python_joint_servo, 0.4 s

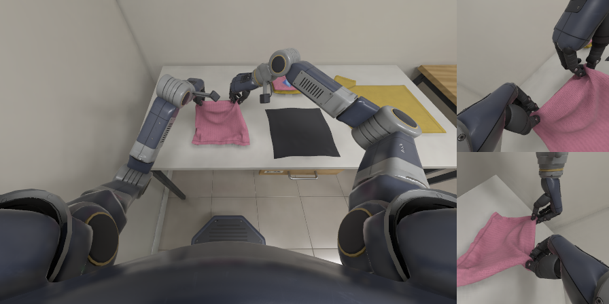R joints 30 78 -78 75 88 -57 -42, 599 -45 966, 26 0 -97, 24 97 6, 0, tips 20 46 124, 20 63 126, 5 55 127, -12 50 122, -28 52 109. L joints 22 43 -46 98 12 -78 23, 599 112 967, 26 0 -97, -96 14 -25, 0, tips 14 -35 124, 22 -50 126, 2 -49 126, -13 -47 122, -28 -49 109. Torso joints 565. Base. Head 0 60. Camera 101 0 1409, 50 0 -87, 0 -100 0
right.servo_j([0.522, 1.355, -1.360, 1.306, 1.537, -0.996, -0.724])
right.gripper.move(0.000)
right.move_thumb(0.020, 0.046, 0.124)
right.move_index(0.020, 0.063, 0.126)
right.move_middle(0.005, 0.055, 0.127)
right.move_ring(-0.012, 0.050, 0.122)
right.move_little(-0.028, 0.052, 0.109)
left.servo_j([0.386, 0.748, -0.796, 1.705, 0.203, -1.367, 0.404])
left.gripper.move(0.000)
left.move_thumb(0.014, -0.035, 0.124)
left.move_index(0.022, -0.050, 0.126)
left.move_middle(0.002, -0.049, 0.126)
left.move_ring(-0.013, -0.047, 0.122)
left.move_little(-0.028, -0.049, 0.109)
torso.move(0.565)
base.move(0.000, 0.000, 0.000)
head.move(-0.002, 1.048)

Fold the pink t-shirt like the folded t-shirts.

right.servo_j([0.514, 1.352, -1.359, 1.285, 1.542, -0.997, -0.737])
right.move_thumb(0.020, 0.079, 0.105)
right.move_index(0.020, 0.042, 0.118)
right.move_middle(0.005, 0.041, 0.120)
left.servo_j([0.382, 0.754, -0.795, 1.688, 0.207, -1.359, 0.402])
left.move_thumb(0.020, -0.070, 0.107)
left.move_index(0.018, -0.029, 0.115)
left.move_middle(0.006, -0.037, 0.119)
base.move(0.037, 0.004, 0.000)
head.move(0.000, 1.046)
